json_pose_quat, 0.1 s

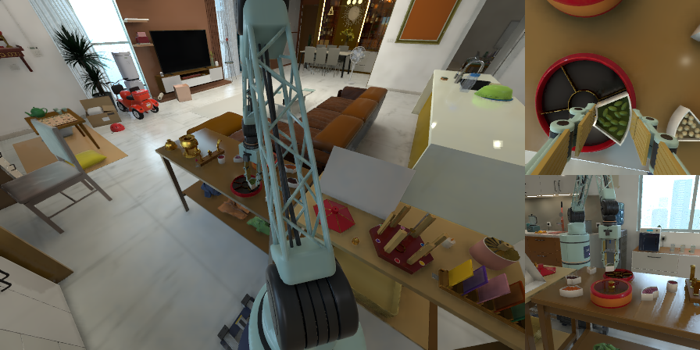R 555 -467 86, 1 0 -100, -100 -3 -1, 56. Base. Camera 31 142 796, 46 -61 -64, -80 -60 0
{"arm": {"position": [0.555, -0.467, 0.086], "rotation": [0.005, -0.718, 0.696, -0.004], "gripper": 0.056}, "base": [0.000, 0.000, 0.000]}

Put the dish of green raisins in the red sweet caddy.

{"arm": {"position": [0.553, -0.467, 0.085], "rotation": [0.001, -0.720, 0.694, -0.002], "gripper": 0.048}}
